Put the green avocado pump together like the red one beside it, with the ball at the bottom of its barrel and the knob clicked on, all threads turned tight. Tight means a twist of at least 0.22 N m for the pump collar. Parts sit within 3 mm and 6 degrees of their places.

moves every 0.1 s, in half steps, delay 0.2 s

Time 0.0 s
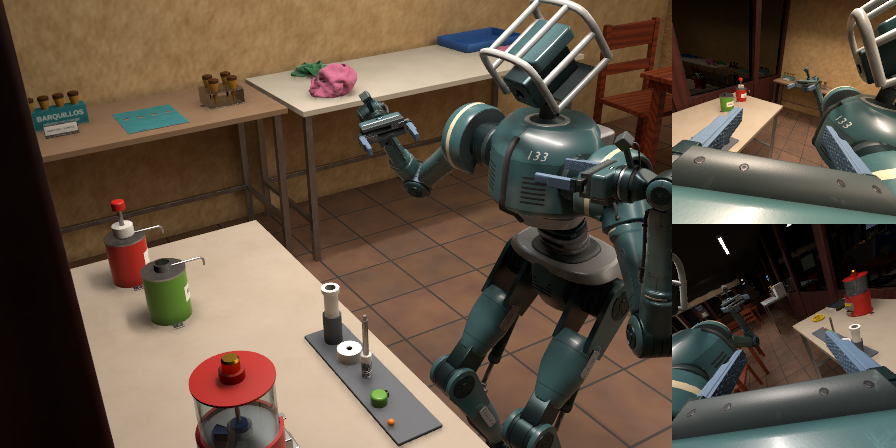C526 R526653662521507403404519480110e550710740 L594636571427507568569508572110e639707532

hold
R500496500 L500496500
R500482500e500482500 L500482500e500482500
R500466500e503466499 L500466500e499466502
R500456500e500456500 L500456500e500456500
R500450500e492452503 L500450500e501450492
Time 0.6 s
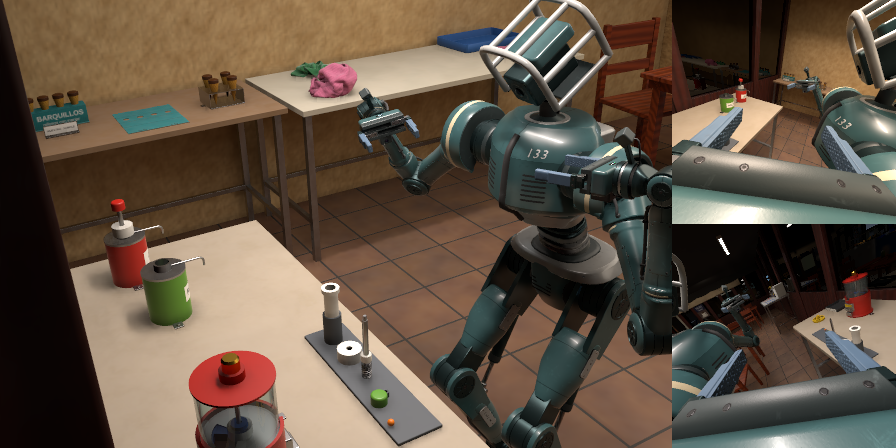C526 R526650662521507403404519480110e550709740 L594633571427507568569508572110e639705532

R500454500e495456502 L500454500e501454494
R500458500e497460501 L500458500e501458498
R500462500e501462498 L500462500e499462502
R500462500e503462499 L500462500e499462502
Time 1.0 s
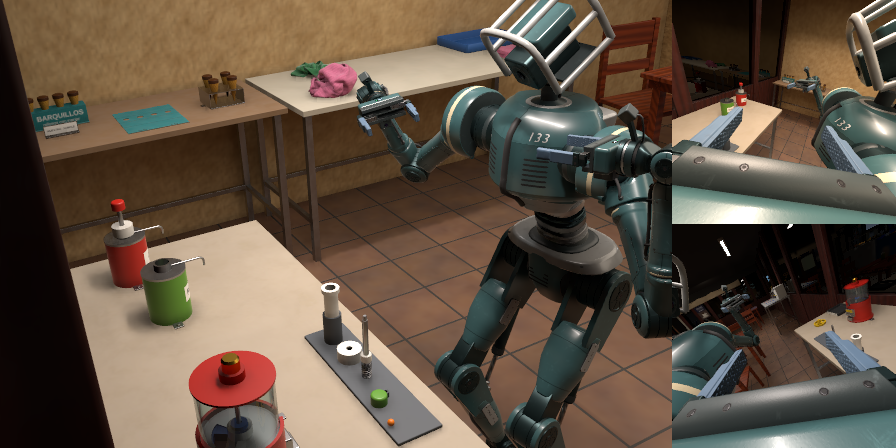C526 R526641662521507403404519480110e549698741 L594624571427508568569508572110e640694531

R500468500e507466499 L500468500e499468506
R500480500e511476496 L500480500e500482511
hold
hold
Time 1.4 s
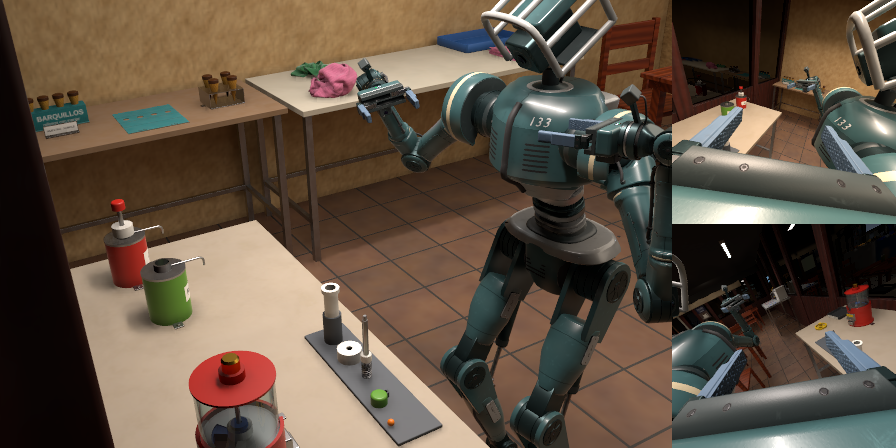C526 R526632662521507403404519480110e549690741 L594615571427507568569508572110e640686531

hold
hold
hold
B502501499
B510506498
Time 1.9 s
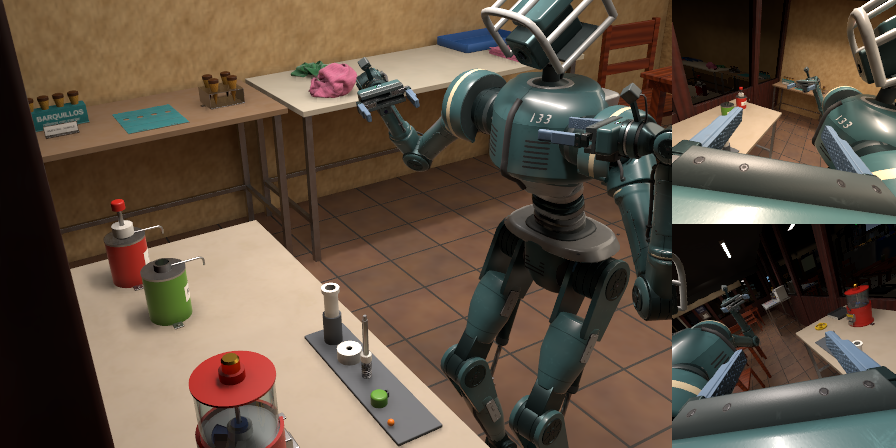C526 R526632662521507403404519480110e550689740 L594615571427507568569508572110e640686532

B520512496
B531518493
B540523491
B546527490
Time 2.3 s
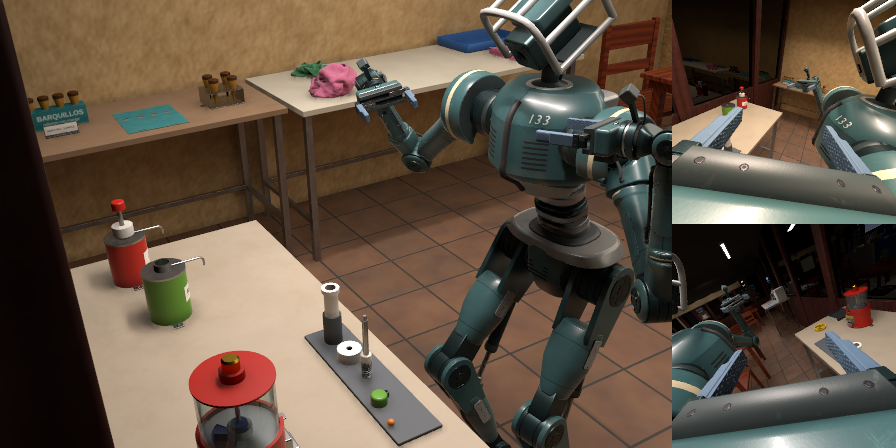C526 R525631659521507402404519481110e549689736 L592614567428508569569508572110e637686527

B551530489
B554531488
B555531488
B553530488
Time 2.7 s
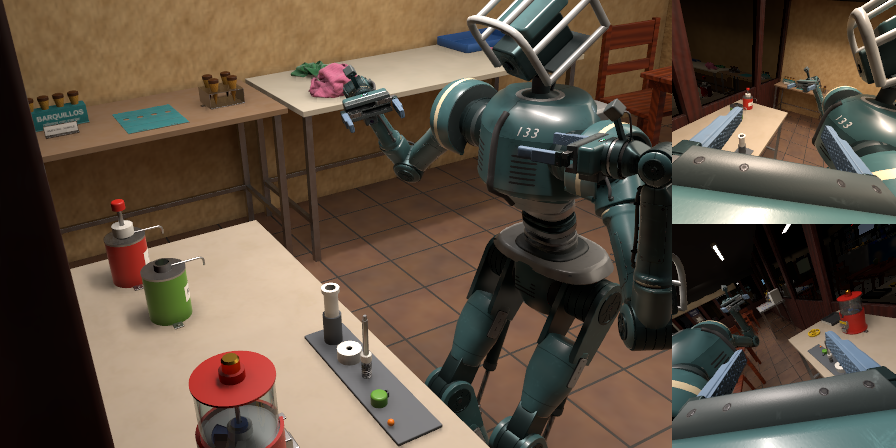C526 R514631641518507402403519484110e541689718 L579614547430507571571508570110e622686506

B548528489
B542525490
B535521492
B527516494
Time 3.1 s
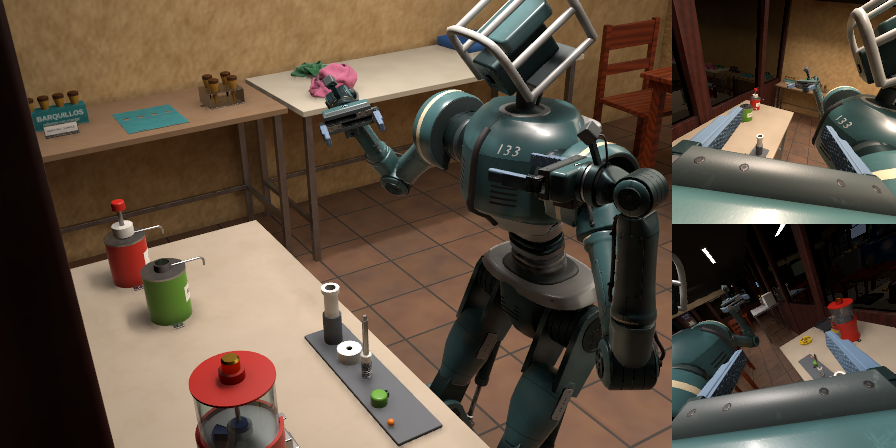C526 R501632620514507401403519487110e531689697 L562615524433507574574508567110e605686482

B517510496
hold
hold
hold
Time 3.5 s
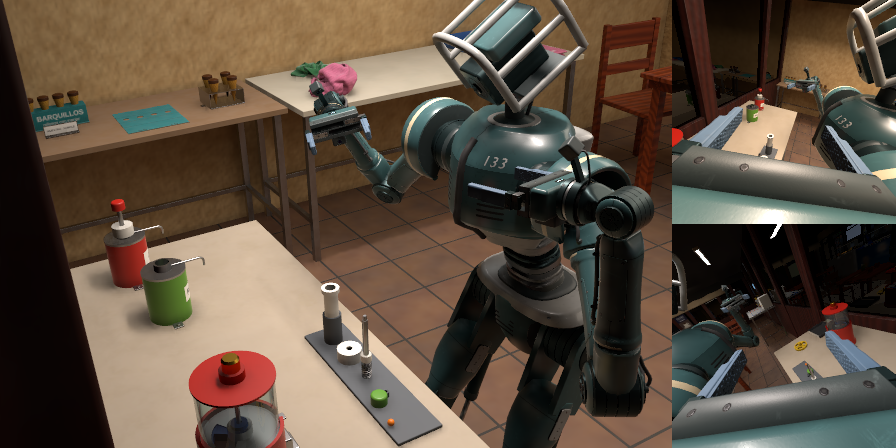C526 R494632609512507401402519489110e525689685 L553615512434507575575508565110e595686469

hold
hold
hold
hold
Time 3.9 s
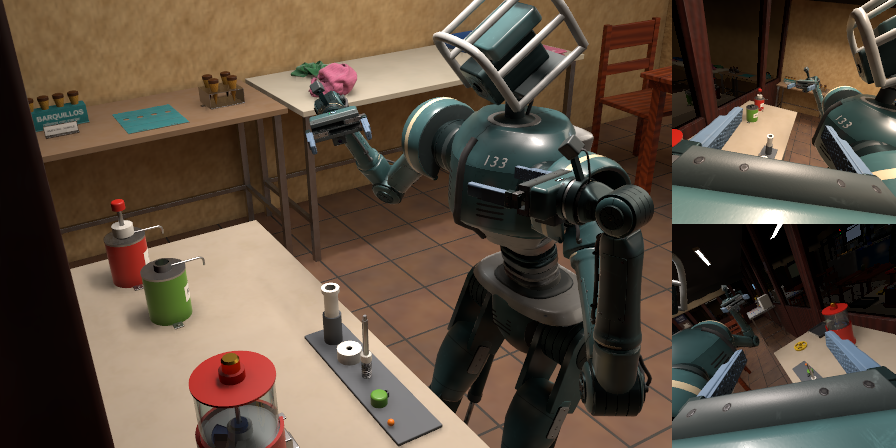C526 R494631610512507401402519489110e525689685 L554614512434507575575508565110e595686470

hold
R499502496501500498500
R501506492503498497500e495500496
R500510487504496493500e487502494
R497514482508496490500e484504491
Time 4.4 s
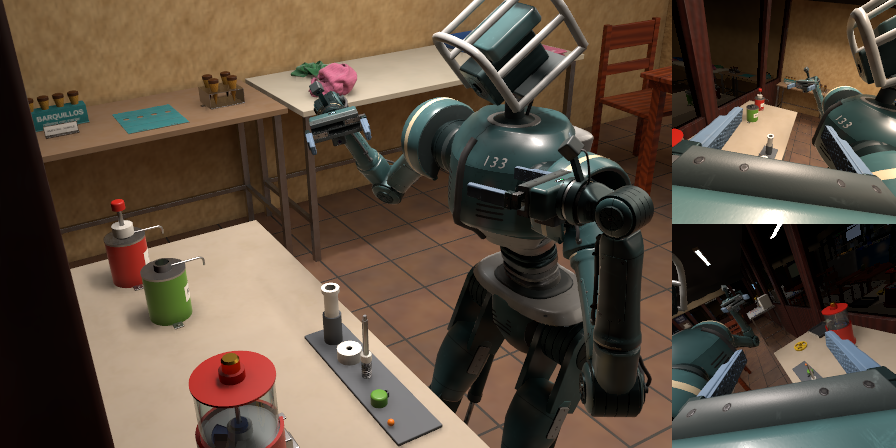C526 R494632609512507401403520489110e525689685 L553614512434507575575508565110e595686470

R499518477511496487500e480502489
R501520473511496485500e478502489
R503524467514494484500e475502485
R502528463516494482500e472500482
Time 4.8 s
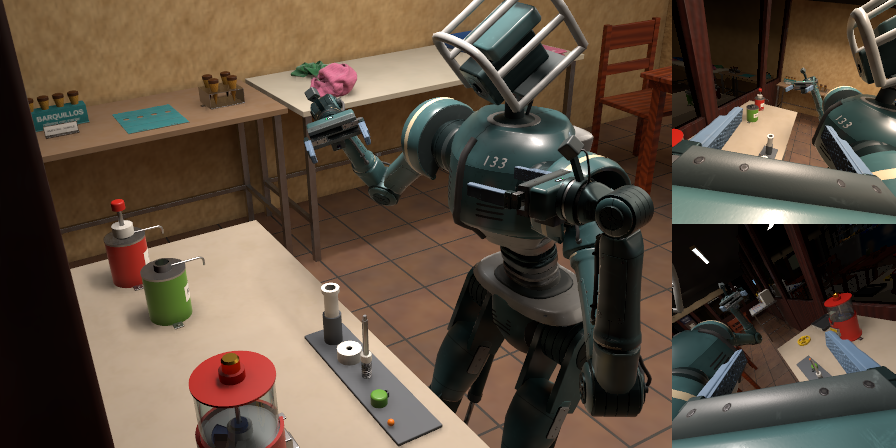C526 R494635605516512402405527488110e522689683 L553614512434507575575508565110e595685470

R503532459520494479500e468500481
R506534458522496478500e465498480
R509536454526496479500e463496479
R511540453530496480500e460492476
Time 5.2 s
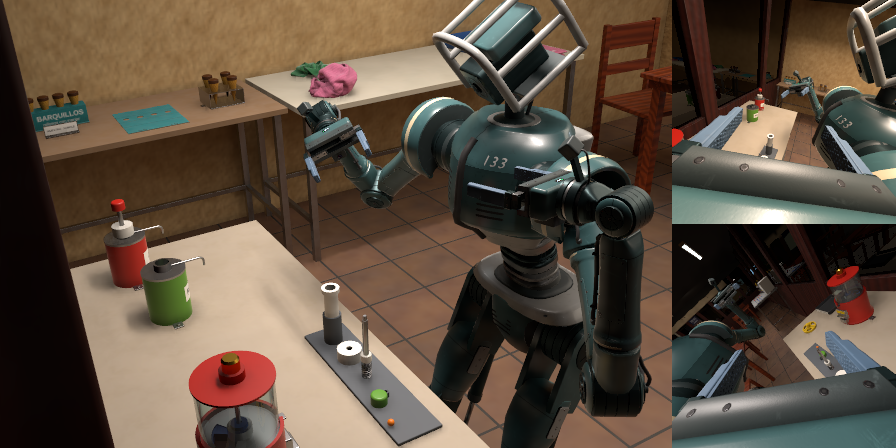C526 R495641597523521405410542488110e516689679 L553614512434508575575508565110e595686470

R511542453532498481500e458490473
R513546454534500482500e458488473
R516546457535504484500e458486473
R516548459538506487500e458482473
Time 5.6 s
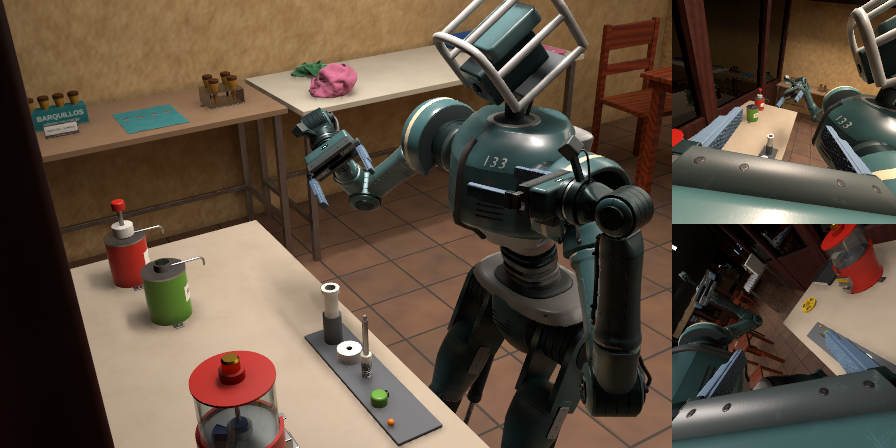C526 R497650587530538412418558497110e507688674 L553614512434507575575508565110e595685469

R514550465539508490500e458478473
R513552468541512491500e458474473
R511552474540514494500
R509552480539516498500
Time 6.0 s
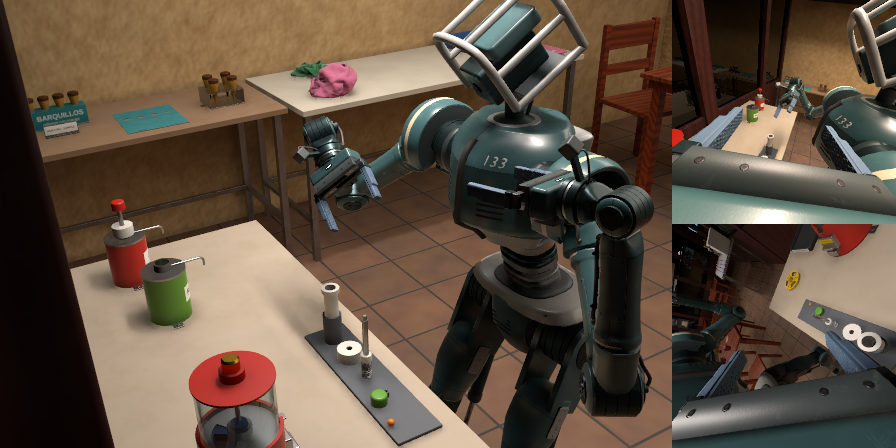C526 R501661578532558425425564518110e497684668 L553614512434508575575508565110e595685469

R505552485540520501500e463468477
R499550489537522504500e464462482
R495548496535524508500e468464483
R493544502532526511500e470464482
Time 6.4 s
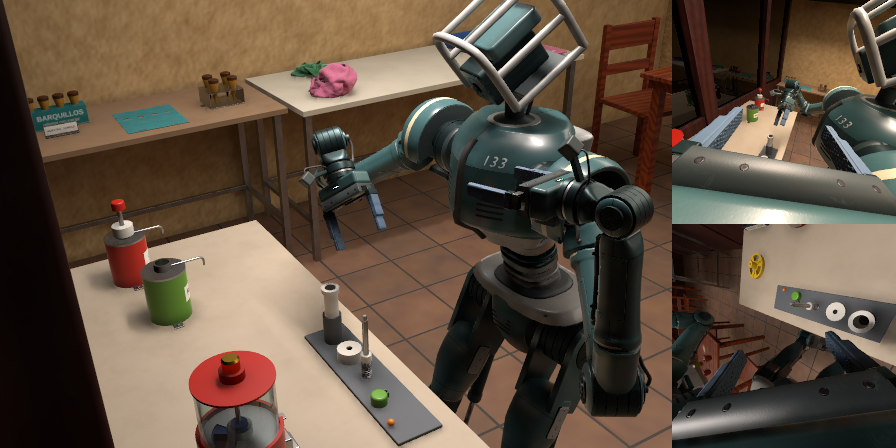C526 R503673573525578443431556546110e489678662 L553614512434507575575508565110e595685470

R488540504530526512500e472464482
R485538508527526513500e475466485
R482532511523526514500e479466487
R480528515520526517500e482468490
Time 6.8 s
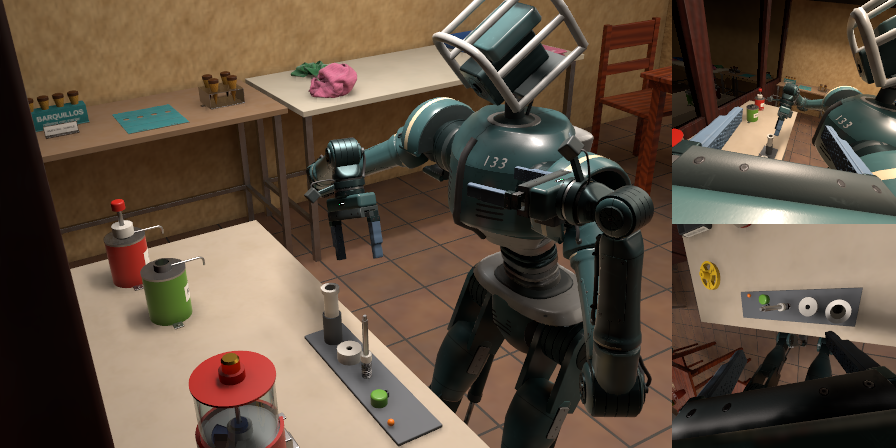C526 R501683573509592461439536570110e482670658 L553614512434507575575508565110e595686469

R478524516517524518500e484468491
R478520514514522515500e487468489
R478518516512522515500e489474494
R480514516510520514500e491476495
